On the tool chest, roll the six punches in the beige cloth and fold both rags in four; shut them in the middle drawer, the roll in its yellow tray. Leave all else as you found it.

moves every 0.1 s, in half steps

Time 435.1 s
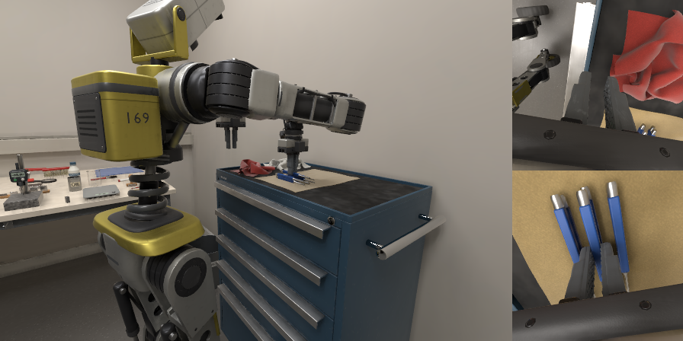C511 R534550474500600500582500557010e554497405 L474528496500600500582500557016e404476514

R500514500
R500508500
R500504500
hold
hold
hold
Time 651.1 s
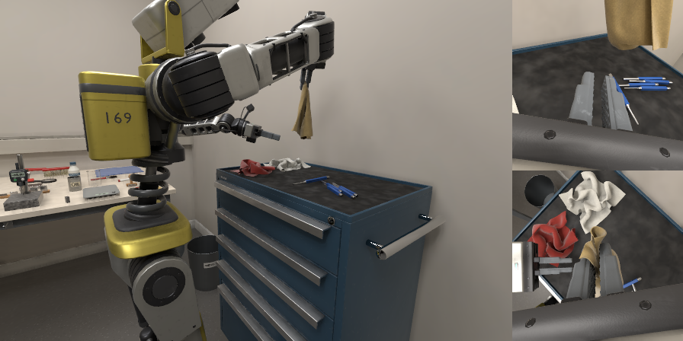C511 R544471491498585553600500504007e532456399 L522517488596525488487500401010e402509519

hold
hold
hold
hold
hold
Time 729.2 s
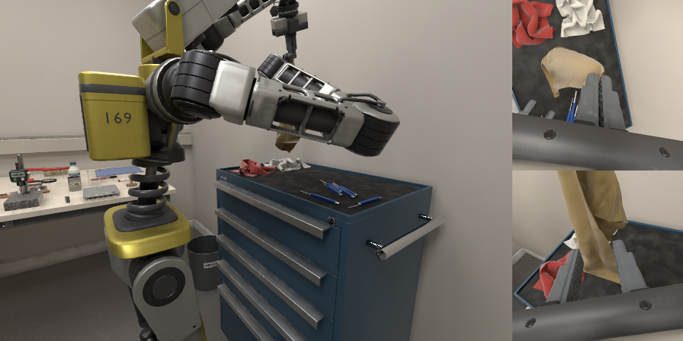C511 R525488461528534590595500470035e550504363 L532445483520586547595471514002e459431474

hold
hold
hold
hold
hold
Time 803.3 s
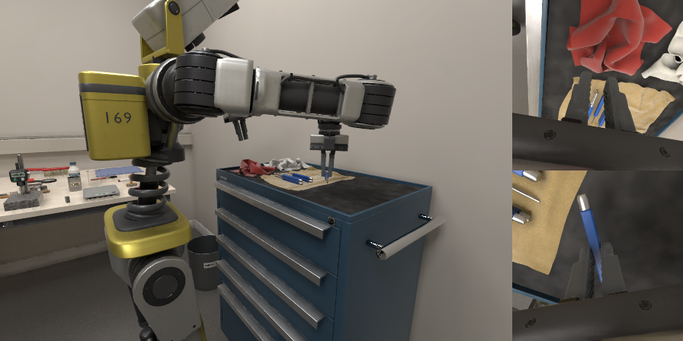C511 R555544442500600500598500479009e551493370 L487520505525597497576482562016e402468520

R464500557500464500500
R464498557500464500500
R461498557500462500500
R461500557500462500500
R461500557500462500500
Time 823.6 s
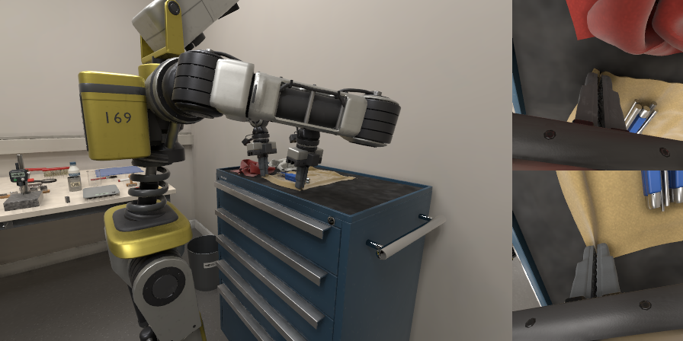C511 R535552442490598514582500557002e551500362 L508553484510598486582500557003e440473518

R517454511 L511458508
R520454517 L516458512
R529460522 L526462519
R536470526 L532470522
R537480528 L533480523
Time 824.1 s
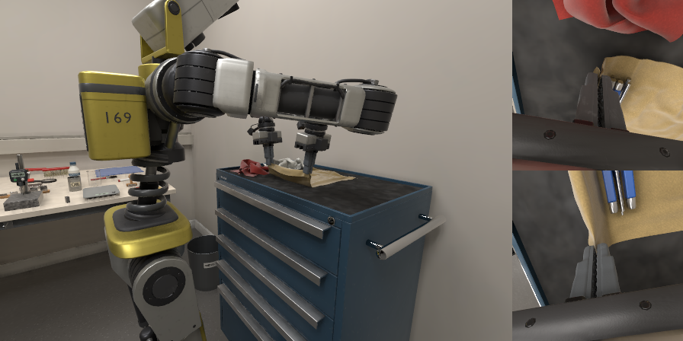C511 R543542447490598514582500557002e551495367 L514543488510598486582500557003e442470517

R534490528 L532488525
R533496526 L530496524
R532502525 L529502522
R529514522 L527512521
R524524518 L523522517
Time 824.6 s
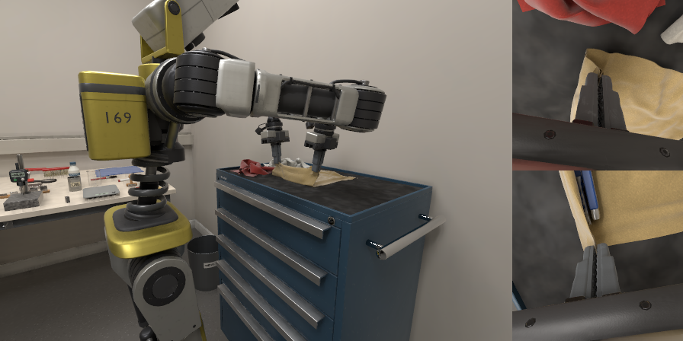C511 R551543454490598514582500557002e550494374 L522544494510598486582500557003e447472515

R519530512 L517528514
R513532510 L513528510
R507528507 L507526507
R506522506 L504522504
R504512501 L503512503
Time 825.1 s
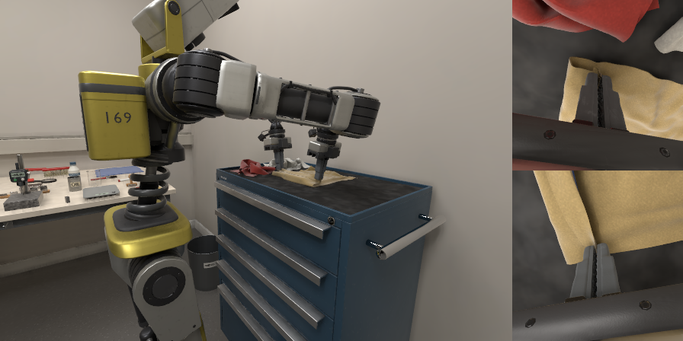C511 R554550456490598514582500557002e549497377 L525550496510598486582500557003e450477514

hold
L500500500
R500502500
hold
R500500500
hold
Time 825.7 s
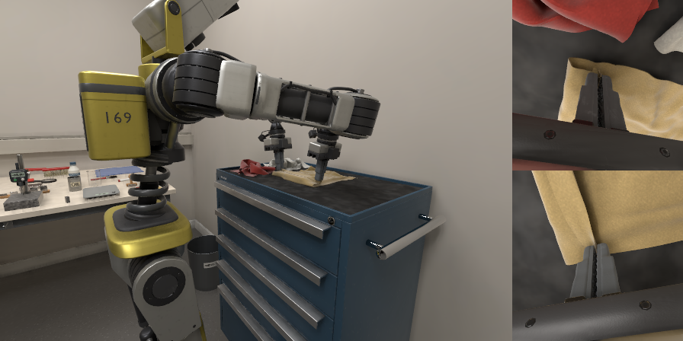C511 R554550456490598514582500557002e549498377 L525550496510598486582500557003e450477514

R501500501500500500510 L501500501500500500510
R503500503 L503500503500500500509
R504500504 L504500501
R504500504 L504500501
R507498504 L507500504
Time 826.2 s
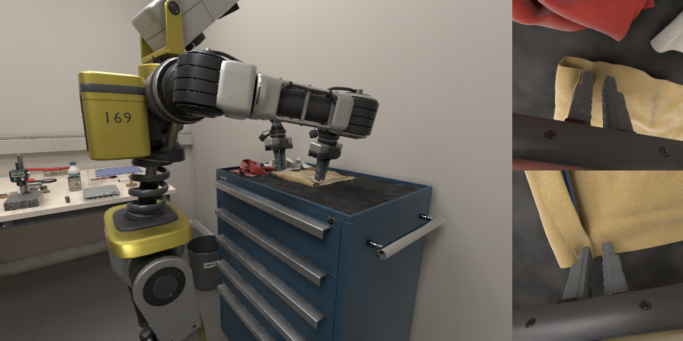C511 R555550456490598514582500557012e548498377 L526550497510598486582500557012e451477514

R510498507 L511500508
R513498510 L513498510
R514498511 L513498510
R513488510 L513488510
R510472507 L510472507e507480493
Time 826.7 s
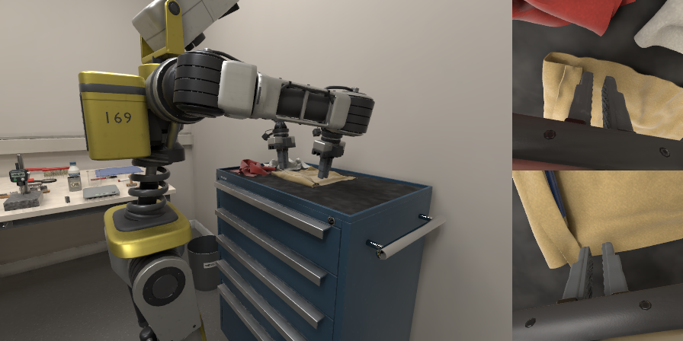C511 R558548459490598514582500557012e548497380 L529548499510598486582500557012e453478513

R509460506 L509458506e503476494
R507456504 L507454504
R504464504 L506466503
R503484503 L503484503
hold
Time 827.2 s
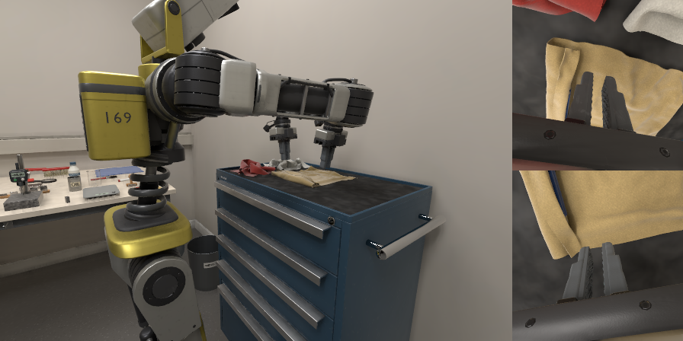C511 R560540460490598514582500557012e548492382 L530540500510598486582500557012e454473512

hold
hold
R475504512497500497540 L483492517500500500514
R450506526491500494540 L468482536
R438506535490500493525 L461476546
R441504535490500493500 L460476545
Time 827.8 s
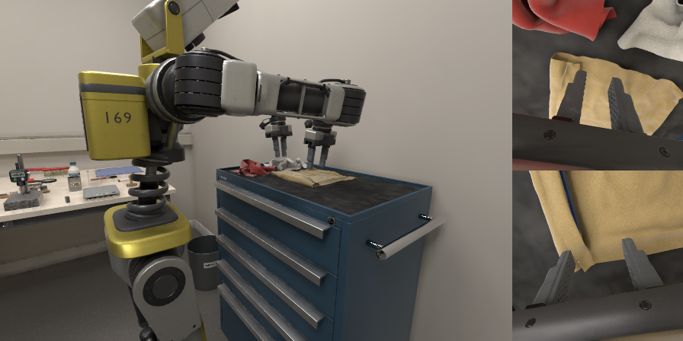C511 R551541465493599510582500557055e545492388 L525537507510598486582500557026e448472515

R443506531490500493500 L461476543
R443506531490500493500 L461476543
R441506532490500493500 L460476545
R445506531491500494500 L464478540
R466504518496500496500 L479488524
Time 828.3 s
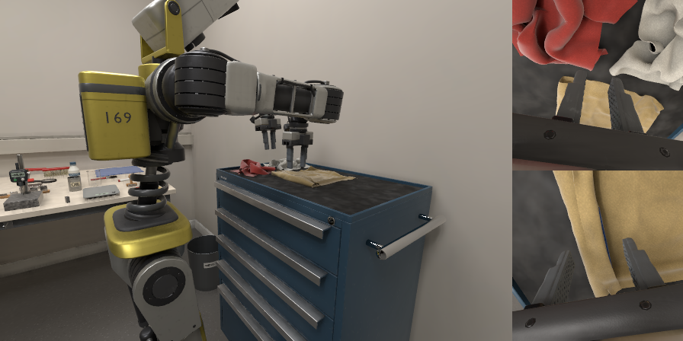C511 R536543473499600500582500557055e538491401 L514530518510598486582500557026e437470519

L493496507
R500500500
hold
hold
hold
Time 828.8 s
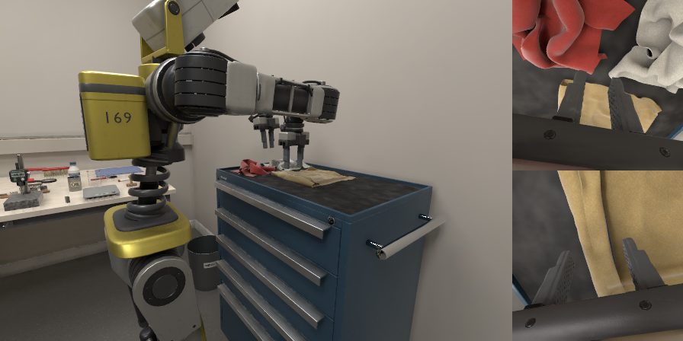C511 R534543474500600500582500557055e537491402 L513530519510598486582500557026e436470519

R500516500
R500532500
R500538500
R500536500
R500528500
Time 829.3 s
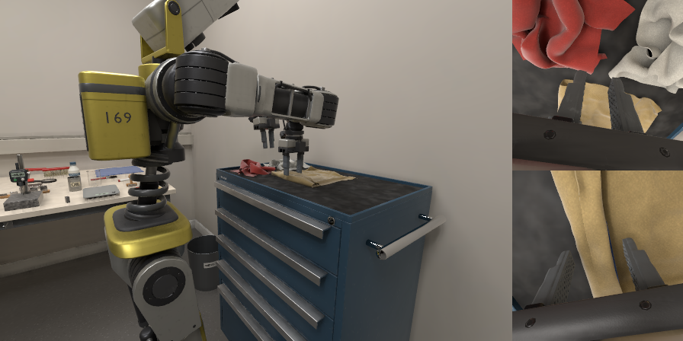C511 R534550474500600500582500557055e537494402 L513530519510598486582500557026e436470519

R501518499
R500514500
R500512500
R500508500
hold
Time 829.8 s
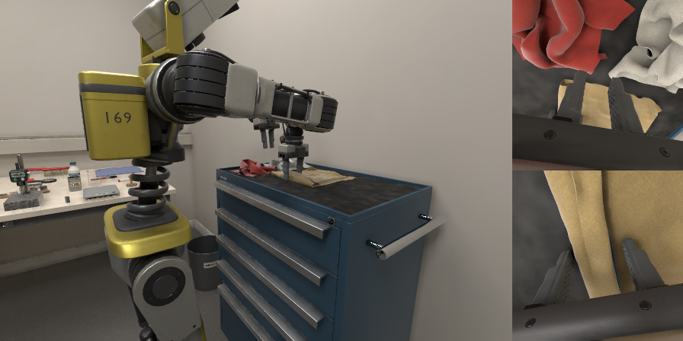C511 R534554474500600500582500557055e537496402 L513530519510598486582500557026e436470519

hold
hold
R500498500500500500497
hold
R500500500500500500497
R500500500500500500497
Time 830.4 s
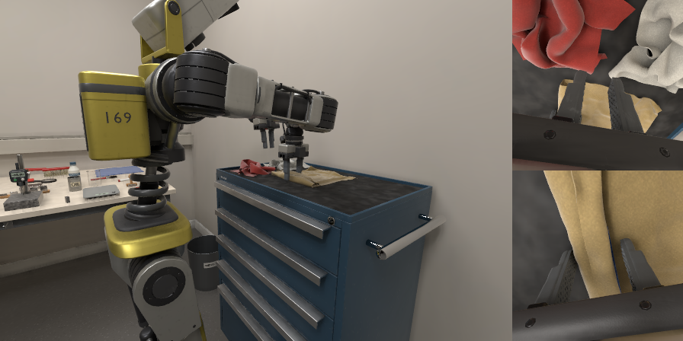C511 R534554474500600500582500557049e537496402 L513530519510598486582500557026e436470519

R500500500500500500497
R500500500500500500497
R500500500500500500497
R500500500500500500497
R500500500500500500497
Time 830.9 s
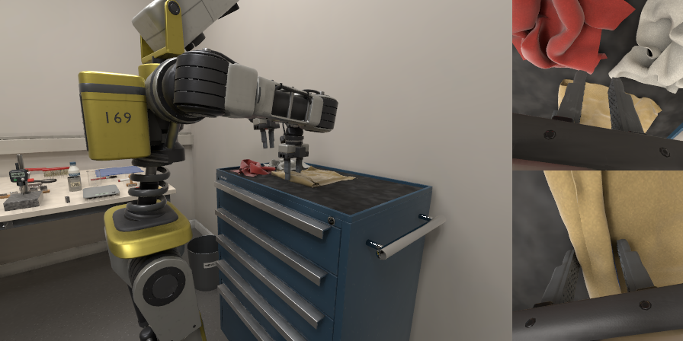C511 R534554474500600500582500557041e537496402 L513530519510598486582500557026e436470519

R500500500500500500497
R500500500500500500497
R500500500500500500497
R500500500500500500497
R500500500500500500497
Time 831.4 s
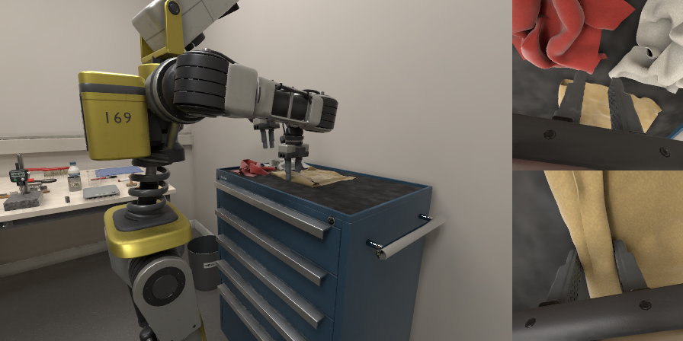C511 R534554474500600500582500557034e537496402 L513530519510598486582500557026e436470519

R500500500500500500497
R500500500500500500497
R500500500500500500497
hold
R501500501500500500497
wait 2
R500500500
hold
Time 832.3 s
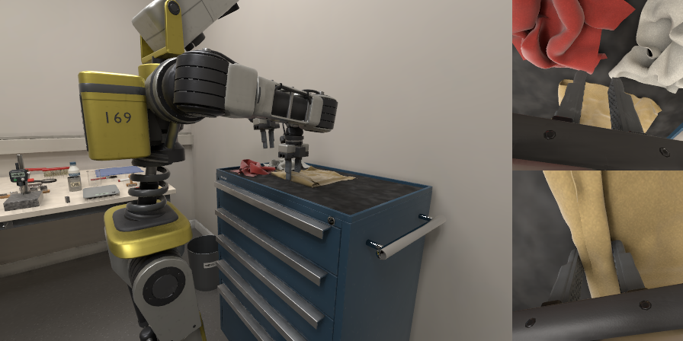C511 R534554474500600500582500557032e537496402 L513530519510598486582500557026e436470519

hold
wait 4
R489500492
R476500482
R467500477
R467500477 L500500500
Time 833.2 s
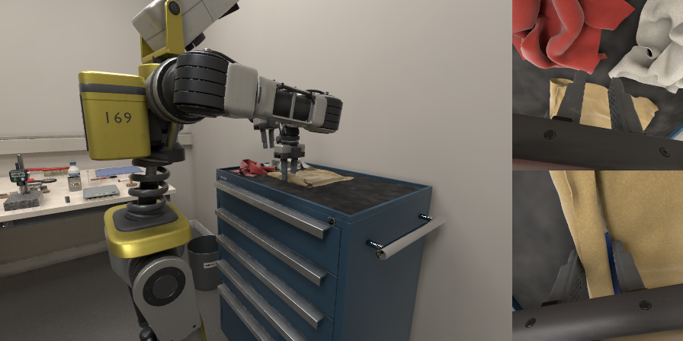C511 R529554470500600500582500557032e539496399 L513530519510598486582500557026e436470519

R468500478
R468500478
R468500478
R467500479
R468500478
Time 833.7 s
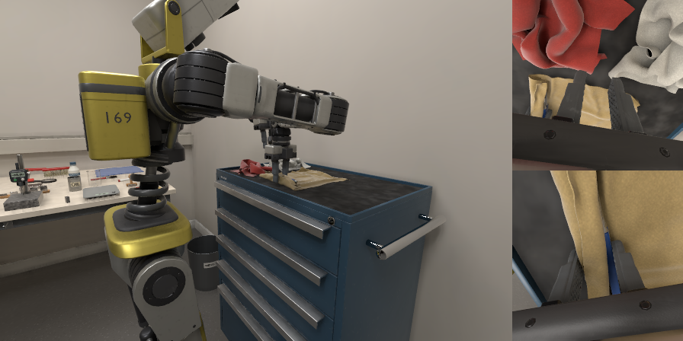C511 R521554464500600500582500557032e541497395 L514530519510598486582500557026e436470519

R468500478
R468500478
R471500481
R481500488
hold
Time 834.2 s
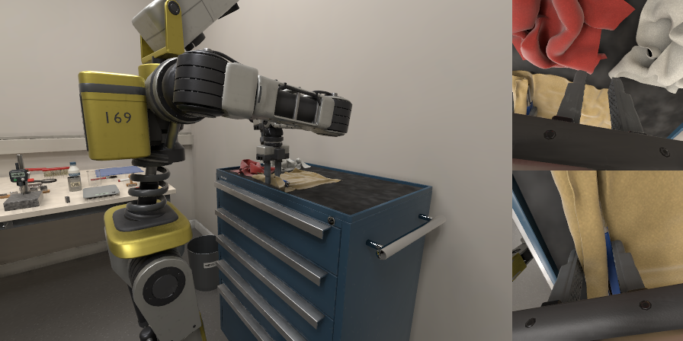C511 R514554460500600500582500557032e542498393 L513530519510598486582500557026e436470519

hold
hold
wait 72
R500500500500500500518
hold
hold
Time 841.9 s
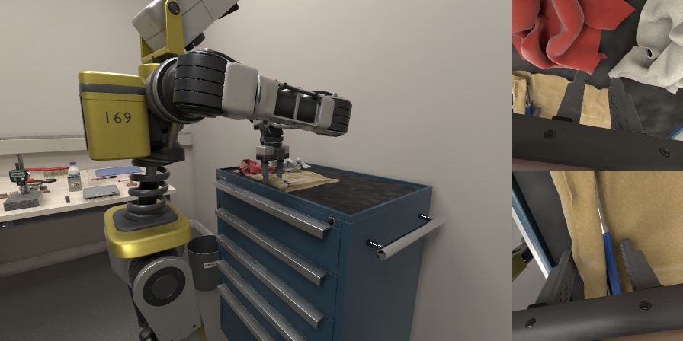C511 R514554460500600500582500557050e542498393 L513530519510598486582500557026e436470519

hold
hold
hold
R500494500
R500482500
R500472500
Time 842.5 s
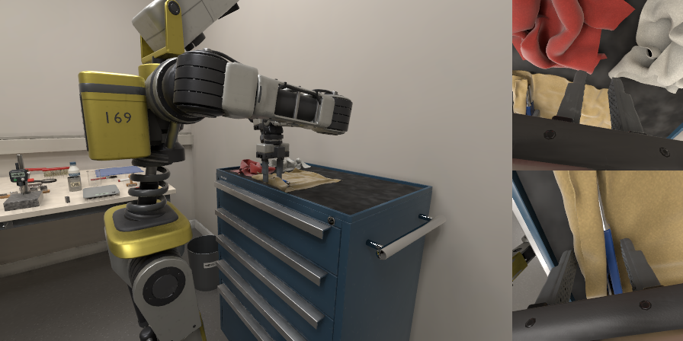C511 R514552460500600500582500557050e542497393 L513530519510598486582500557026e436470519

R500470500
R500462500
R500446500
R500448500
R500472500
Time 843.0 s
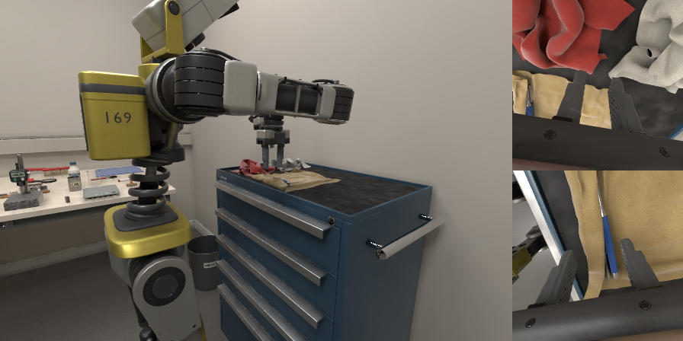C511 R514540460500600500582500557050e543491394 L513530519510598486582500557026e436470519

hold
hold
R509506470504500504480
R520510442510500507500
R527512429513502510500
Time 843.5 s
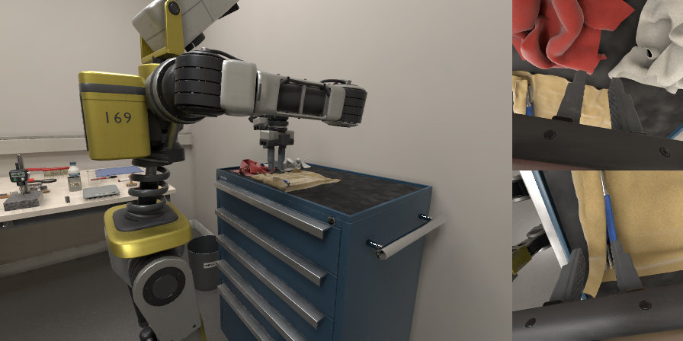C511 R517541452497600505582500557030e546492386 L513530519510598486582500557026e436470519

R527514429513500510500
R526514430513500510500
R523514436511500508500
R515518462
R505524486501500501500
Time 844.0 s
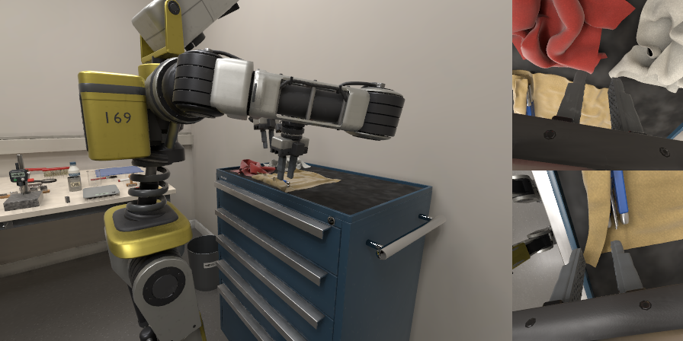C511 R522546437490598515582500557030e551497362 L514530519510598486582500557026e436470519

R500526500
R500526500
R500522500
R500516500
R501512501
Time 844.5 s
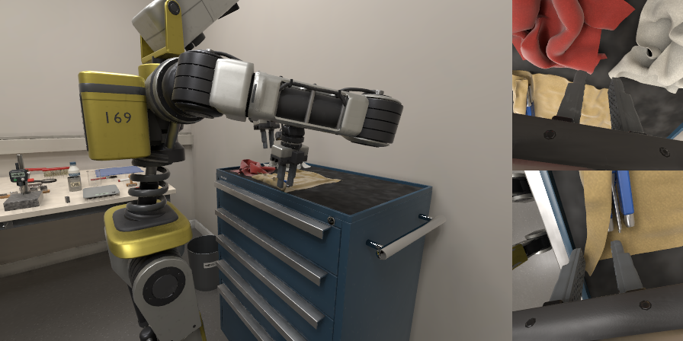C511 R522551437490598514582500557030e551500361 L513530519510598486582500557026e436470519

R500512500
R500508500
hold
hold
hold
R500500500500500500497
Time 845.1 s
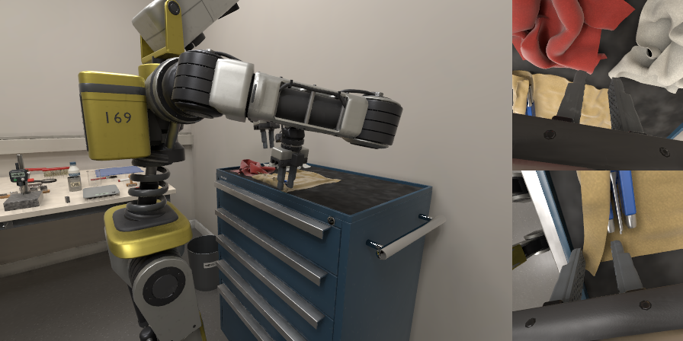C511 R523553437490598514582500557029e551501361 L513530519510598486582500557026e436470519

R500500500500500500496
R500500500500500500497
hold
R500500500500500500497
hold
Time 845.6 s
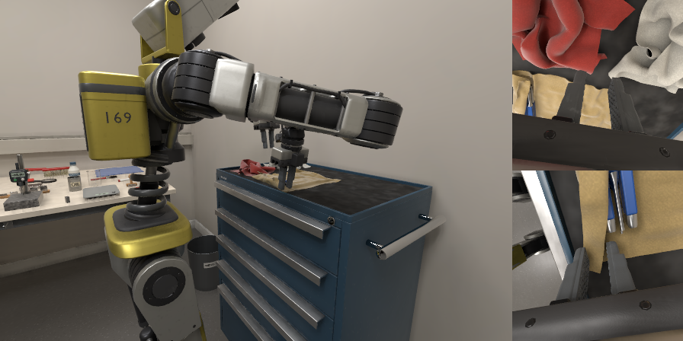C511 R523553437490598514582500557021e551501361 L513530519510598486582500557026e436470519

R500500500500500500497
hold
R500500500500500500497
hold
R500500500500500500497
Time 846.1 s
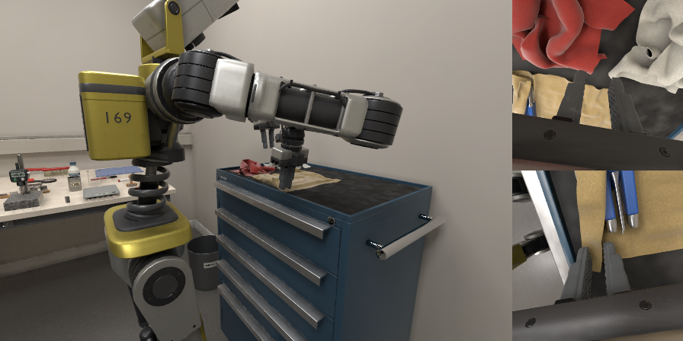C511 R523553437490598514582500557012e551501361 L513530519510598486582500557026e436470519

hold
R500500500500500500497
hold
R500500500500500500497
hold
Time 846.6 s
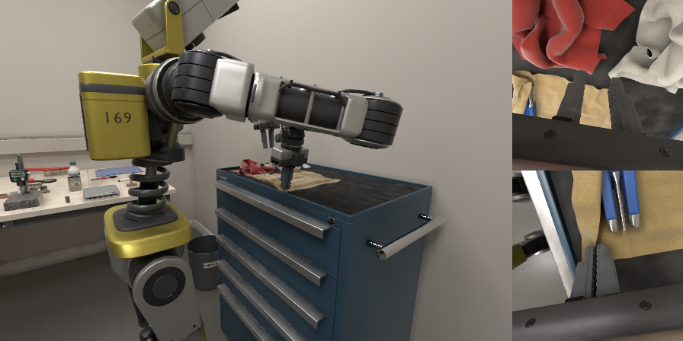C511 R523553437490598514582500557002e551501361 L513530519510598486582500557026e436470519

hold
hold
hold
hold
hold
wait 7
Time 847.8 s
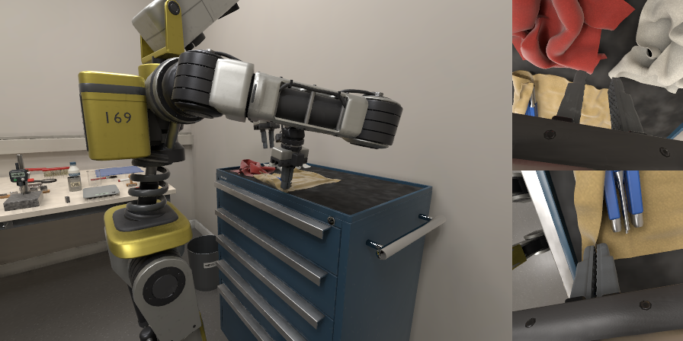C511 R523553437490598514582500557002e551501361 L513530519510598486582500557026e436470519

hold
hold
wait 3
R497490497
R497478494
R498472493
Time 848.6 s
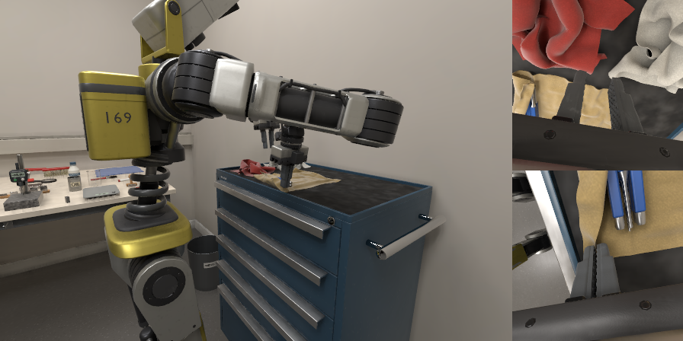C511 R522550437490598514582500557002e551500360 L513530519510598486582500557026e436470519

R500474494
R504476499
R510476507
R514476508
R514478508499500501500
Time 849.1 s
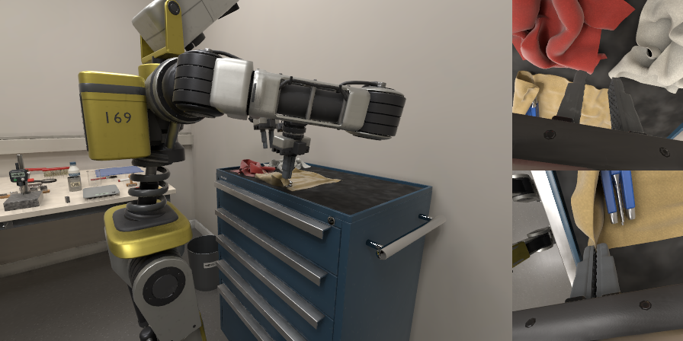C511 R524544437490598514582500557002e551497361 L513530519510598486582500557026e436470519

R516486510496498504500
R516494512493498510500
R516500512492498511500
R514502511492498511500
R514506511493498513500
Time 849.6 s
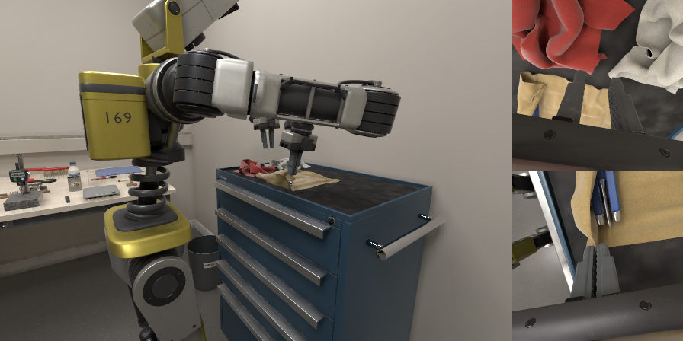C511 R528542440482598508581510558002e551496365 L513530519510598486582500557026e436470519

R513510510492496514500
R514514511490496513500
R514514511492498511500
R510516507490498513500
R506516506489498514500
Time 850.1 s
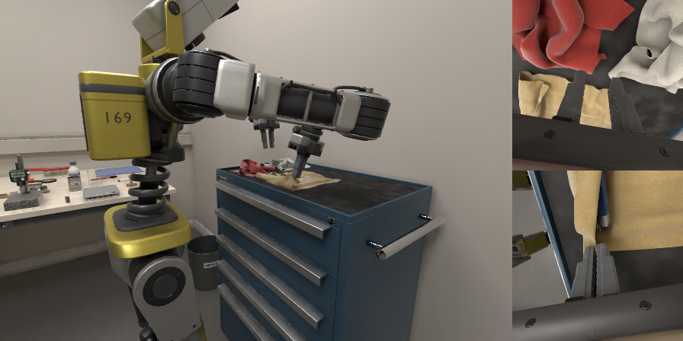C511 R532545442469595499577525559002e550498371 L513530519510598486582500557026e436470519

R504516504489496514500
R504516504490496516500
R506520503493498510500
R504522501
R501514501
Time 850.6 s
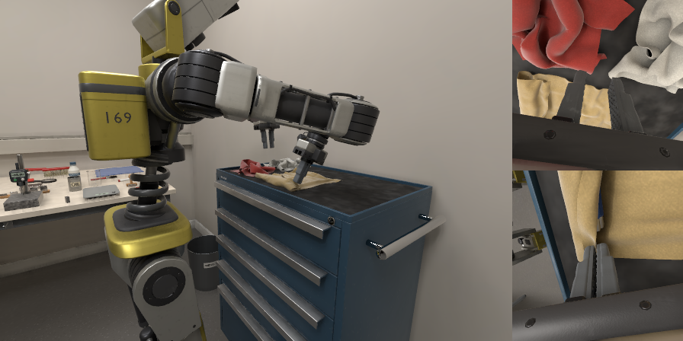C511 R533550443460591492572537558002e548501376 L514530519510598486582500557026e436470519

hold
hold
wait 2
R503500500500500500510
R506500503
R504500504
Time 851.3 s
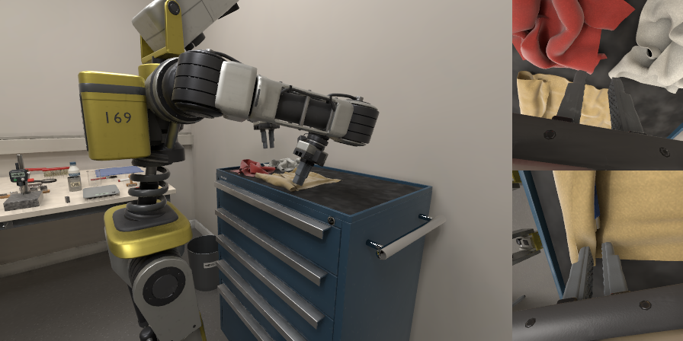C511 R533551444460591492572537558012e548501376 L513530519510598486582500557026e436470519

R504500504
R509500506
R513500510
R514500511
R513496510501500499500
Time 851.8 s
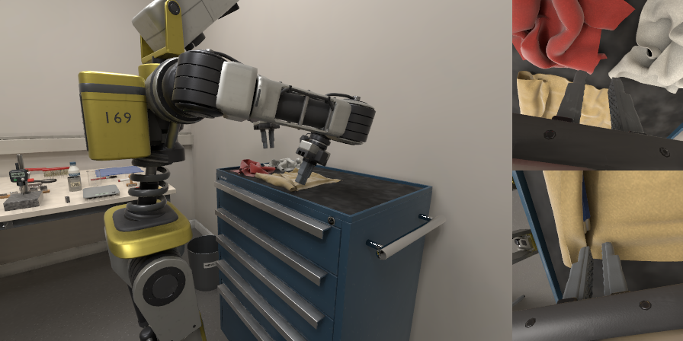C511 R536551446460591492572537558012e547501379 L513530519510598486582500557026e436470519

R516482510506502491500
R519468512511504483500
R520462514514504480500
R517464514515504481500
R511476508510502487500
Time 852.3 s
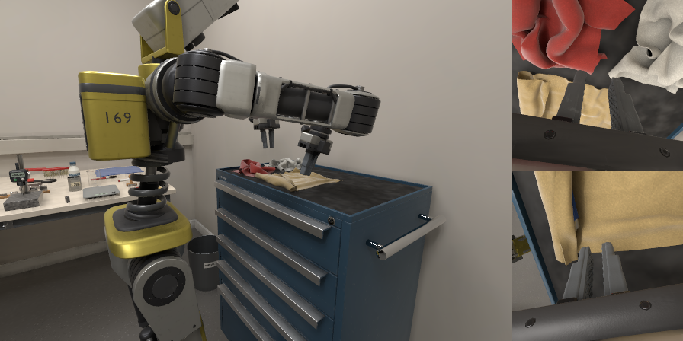C511 R541543449473596502578521559012e549496376 L513530519510598486582500557026e436470519

hold
hold
hold
hold
R529502516504502496514 L528512485e530498490
R557502533508504489500 L556526468
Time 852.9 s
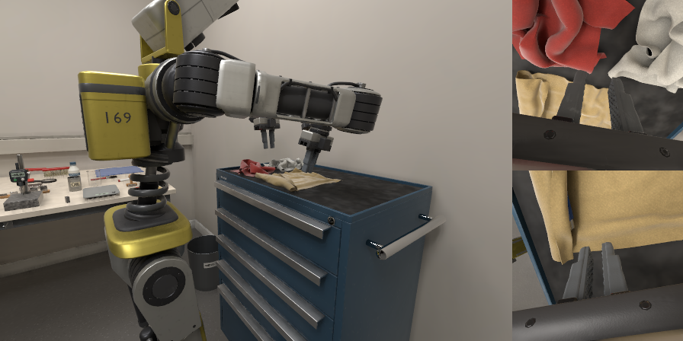C511 R543542451476597504579517559014e549495377 L515531518510598486582500557026e439470518

R571502538510504487500 L569532461
R570500540508502486500 L566532464
R569500538510502484500 L564530462
R567502540510502487500 L564530465
R561510537506502491500 L556530479
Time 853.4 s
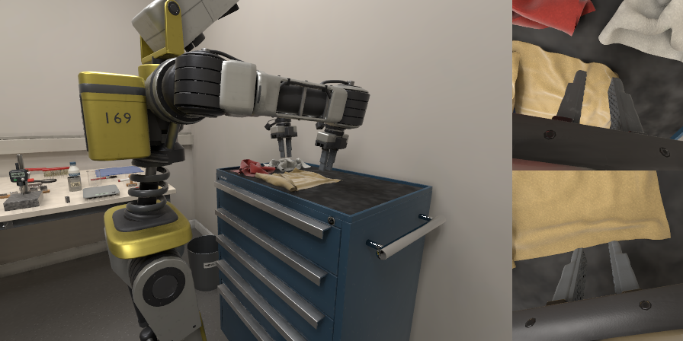C511 R562543461488598513582502558026e546493385 L533539508510598486582500557026e457475510

R550518537 L544528495
R539518532 L534524502
R532516528501500499500 L530520504
R529514522 L526518502
R517510514 L516510501
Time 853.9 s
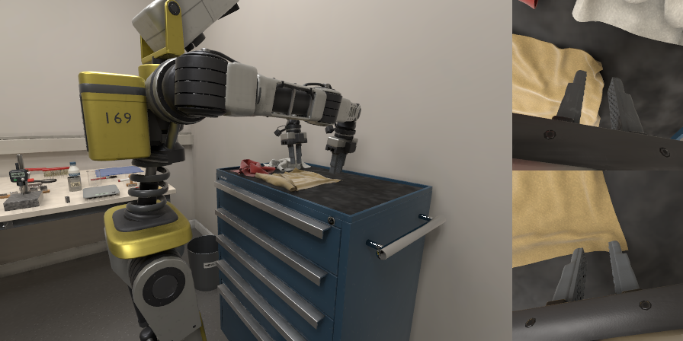C511 R573547469490598514582500557026e537492402 L543546508510598486582500557026e467482502

R506504506 L507504501
hold
hold
R503510503 L496512499
R501520504501500499500 L491524497
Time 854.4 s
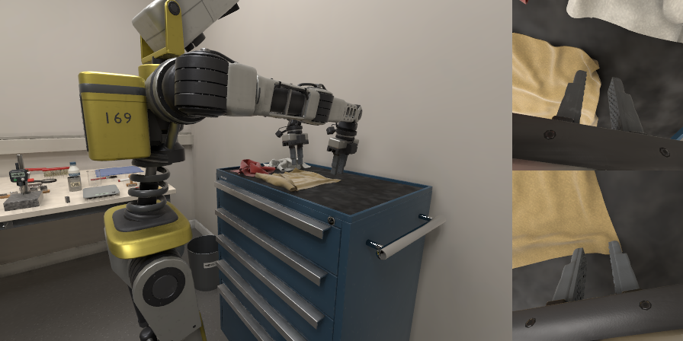C511 R574548470490598514582500557026e534491406 L544547507510598486582500557026e468483502

R500526506 L490530496
R503526503501502499500 L493528496
R501520504 L496520499
R503512500 L497514500
R500508500 L500510500
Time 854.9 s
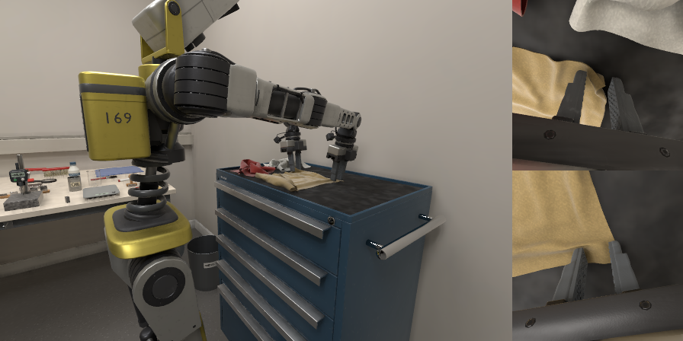C511 R574554471491598515582499557026e532494408 L542553507510598486582500557026e467485503

R500508500 L500508500
hold
L500502500
hold
hold
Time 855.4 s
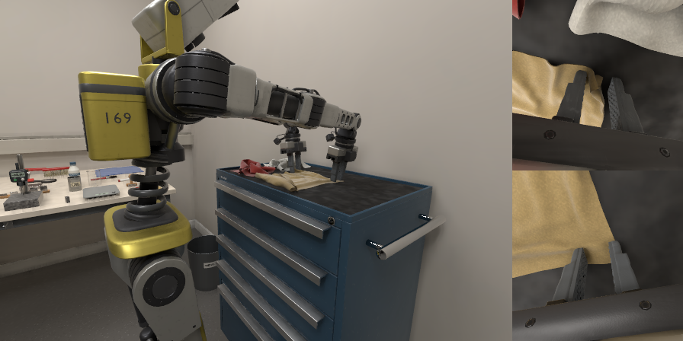C511 R574554471491598515582499557026e531494409 L542554507510598486582500557026e467486503

hold
R499504499500500500497 L500500500500500500497
hold
R499504499500500500497
L500500500500500500497
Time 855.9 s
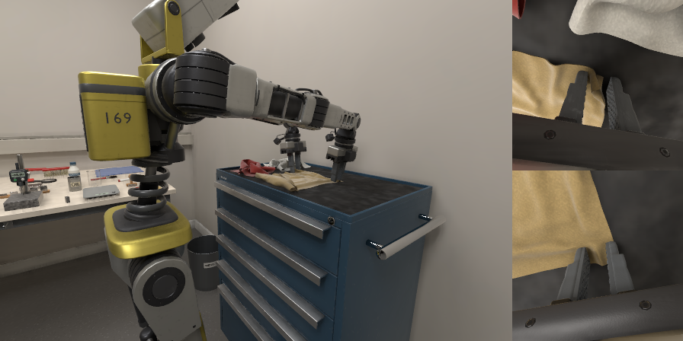C511 R574554470491598515582498557020e533494407 L542554507510598486582500557020e467486503

R499504499500500500497
R497504497 L500500500500500500497
R497504497500500500497
R497504497 L500500500500500500497
R497504497500500500497
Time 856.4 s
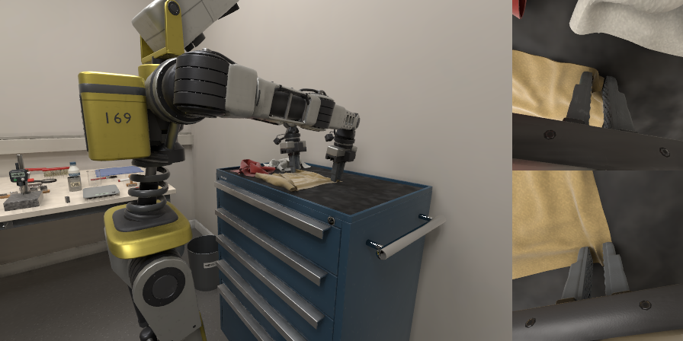C511 R573554470492598515582498557011e535495404 L542554507510598486582500557014e467486503

L500502500500500500497
R499504499500500500497
R499504499 L500500500500500500497
R497504497500500500497 L500500500
L499502499500500500497
